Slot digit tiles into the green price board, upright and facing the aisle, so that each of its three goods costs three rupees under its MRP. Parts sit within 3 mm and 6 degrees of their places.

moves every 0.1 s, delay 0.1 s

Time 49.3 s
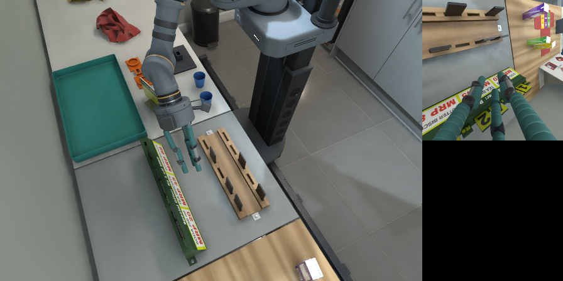C558 R489682338525579445574448459032e488579413

R549509479
R546510481
R541512484
R530510487
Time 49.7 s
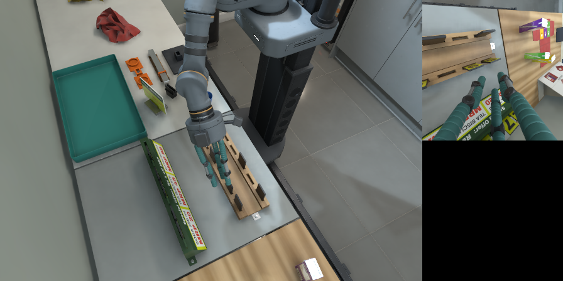C558 R510686330525580446574448458032e501583406

R519507492
R509504496
hold
hold
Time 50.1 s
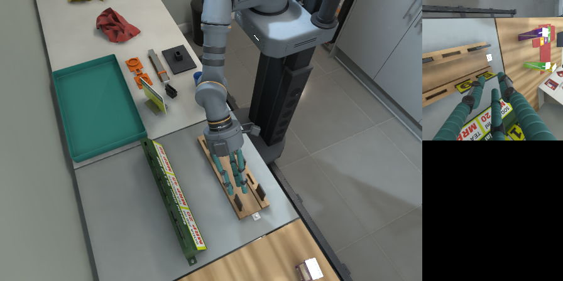C558 R517689327525580445574448458032e504585404

hold
R501503498
R502507495
R503514491
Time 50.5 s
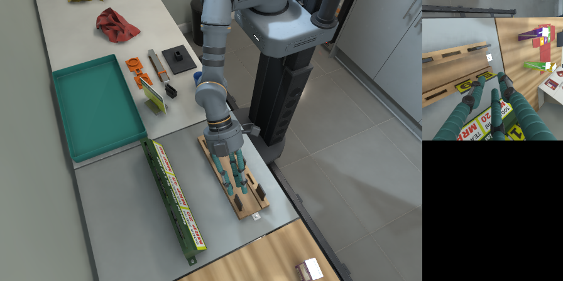C558 R517691326525580445574448458032e504587403

R504520489
R505521489
R504519490e504515487
R503514493e503511490
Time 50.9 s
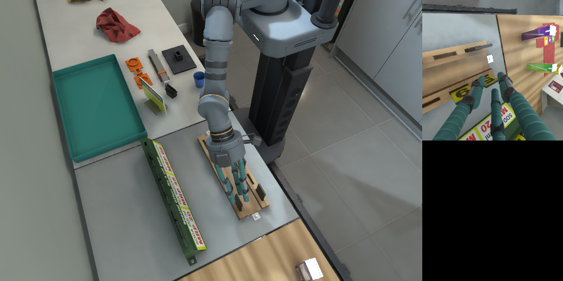C558 R519698322525580445574448458032e505594398

R502510495e501511496
R500504497e500507500
Re500503500
hold
